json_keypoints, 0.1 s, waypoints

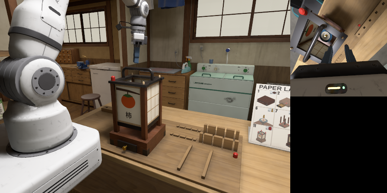R 560 24 394, -6 8 -100, 78 63 0, 34. Base. Camera -166 -444 482, 83 48 -30, 50 -87 -2
{"arm": {"points": [567.0, 14.6, 513.1, 538.8, 6.8, 393.7, 580.3, 40.6, 393.7]}, "base": [0.0, 0.0, 0.000]}

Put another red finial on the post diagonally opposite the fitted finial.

{"arm": {"points": [638.5, -0.3, 451.1, 608.2, -21.1, 332.2, 639.8, 37.0, 332.3]}, "base": [-0.9, 0.0, 0.000]}
